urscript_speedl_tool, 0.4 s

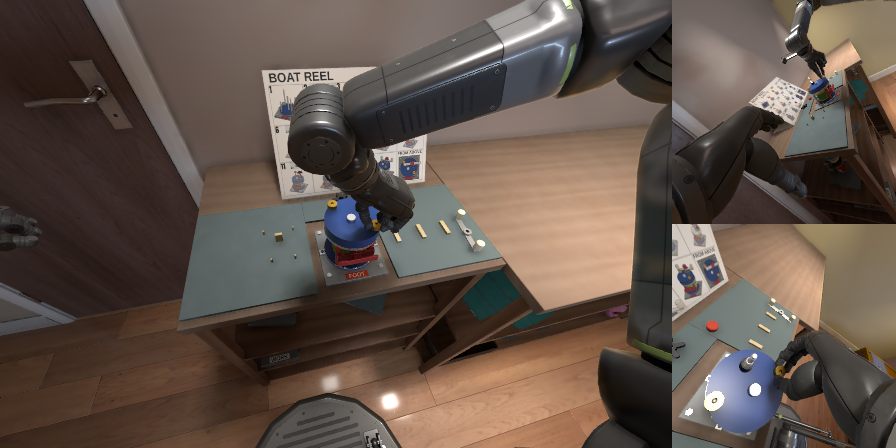R 85 328 288, -3 100 5, 98 2 18, 11, tips 15 35 124, 24 62 125, 6 60 125, -10 43 56, -22 42 51. L -405 273 146, 40 87 31, -68 50 -53, 96, tips 15 12 123, 21 -106 124, 4 -106 125, -13 -107 122, -28 -104 102. Base. Head -13 40. Camera 459, 3 76 65, 100 -4 0

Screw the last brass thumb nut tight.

speedl(in_tool([0.000, 0.000, 0.000, -0.01, -0.01, -0.56]), a=5) # right
rq_move(211) # right
set_thumb([-0.002, -0.024, 0.005]) # right
set_index([0.003, 0.019, 0.003]) # right
set_middle([-0.001, 0.017, 0.003]) # right
set_ring([0.000, 0.000, 0.000]) # right
set_little([0.000, 0.000, 0.000]) # right
speedl(in_tool([0.000, 0.000, 0.000, 0.00, 0.00, 0.00]), a=5) # left
rq_move(0) # left
set_thumb([0.000, 0.000, 0.000]) # left
set_index([0.000, 0.000, 0.000]) # left
set_middle([0.000, 0.000, 0.000]) # left
set_ring([0.000, 0.000, 0.000]) # left
set_little([0.000, 0.000, 0.000]) # left
set_base([0.000, 0.000, 0.000])
set_head([0.00, 0.00])
